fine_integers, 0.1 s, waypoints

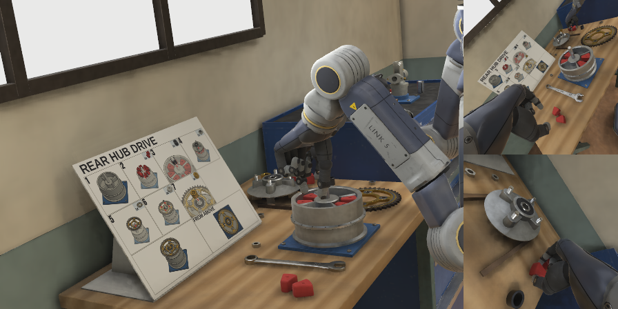R 541 -451 23, 1 -15 -99, 100 6 0, 11, tips 15 28 124, 15 65 126, 7 43 68, -10 40 60, -21 40 55. L 393 219 204, 0 0 -100, -77 64 0, 17, tips 15 -24 124, 15 -70 126, 6 -43 74, -10 -40 66, -21 -39 59. Base. Camera 171 1263 544, 32 -92 -24, -95 -29 -12
54133,-45110,2305,20762,22011,-1649,1075,1504,2832,12432,1517,6467,12563,672,4347,6833,-962,4002,6023,-2082,3997,5457,39267,21942,20444,13267,-28461,1,1745,1493,-2400,12427,1523,-6973,12566,643,-4317,7413,-1013,-4044,6610,-2111,-3888,5941,0,0,0

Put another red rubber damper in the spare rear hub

55092,-44264,6784,20657,22098,-1632,0,1610,4346,11996,1680,5093,12135,677,4352,6387,-956,4116,5693,-2128,4115,5134,39283,21867,20374,13221,-28502,84,1795,1482,-2410,12426,1514,-6941,12560,645,-4316,7440,-1023,-4054,6527,-2111,-3960,5854,63,39,0
